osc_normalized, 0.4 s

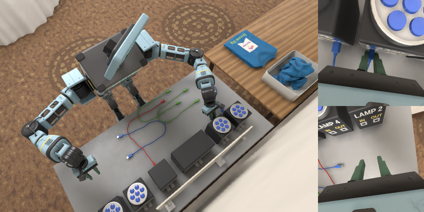R 544 -441 160, 34 1 -94, 0 -100 -1, 36. L 679 337 58, 46 0 -89, -1 -100 0, 15. Base. Camera 917 -229 1233, -40 26 -88, 61 79 -4

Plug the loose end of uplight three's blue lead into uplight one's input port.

[0.000, 0.000, 0.000, 0.000, 0.000, 0.000, 0.35, 0.000, -0.003, 0.003, 0.000, 0.000, 0.000, 0.35, 0.000, 0.000, 0.000]
